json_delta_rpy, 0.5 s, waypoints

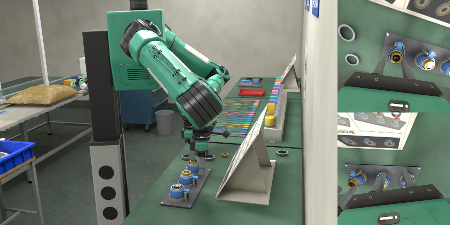R 274 -231 107, -1 1 -100, -9 -100 0, 50. L 248 -42 89, 1 -1 -100, -23 -97 1, 45. Base. Camera 194 -1530 684, -3 96 -26, 100 2 -5

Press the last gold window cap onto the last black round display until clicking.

{"right": {"position": {"x": 48.5, "y": 111.2, "z": -13.5}, "rotation": {"roll": -0.1, "pitch": 1.5, "yaw": -1.3}}, "left": {"position": {"x": -9.3, "y": 79.7, "z": -3.2}, "rotation": {"roll": -0.8, "pitch": -5.0, "yaw": 36.5}, "grip": 0.65}, "base": {"forward": 0.1, "left": -0.2, "turn_left": 0.0}}
